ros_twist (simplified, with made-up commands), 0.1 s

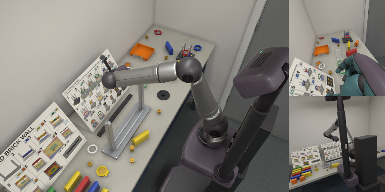R 627 -14 325, 65 -27 -71, -40 -92 -2, 32, tips 15 14 124, 15 79 126, 6 43 75, -10 40 66, -21 39 60. Base. Camera 12 743 1258, 33 -56 -76, -86 -51 0

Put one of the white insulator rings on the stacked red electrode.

twist: {linear: {x: -0.029, y: 0.229, z: -0.004}, angular: {x: 0.03, y: 0.02, z: -0.16}}
gripper: {position: 0.032}
thumb: {thumb_x: 0.000, thumb_y: 0.000, thumb_z: 0.000}
index: {index_x: 0.000, index_y: 0.000, index_z: 0.000}
middle: {middle_x: 0.000, middle_y: 0.000, middle_z: 0.000}
ring: {ring_x: 0.000, ring_y: 0.000, ring_z: 0.000}
little: {little_x: 0.000, little_y: 0.000, little_z: 0.000}
cmd_vel: {linear: {x: 0.000, y: 0.000}, angular: {z: 0.00}}
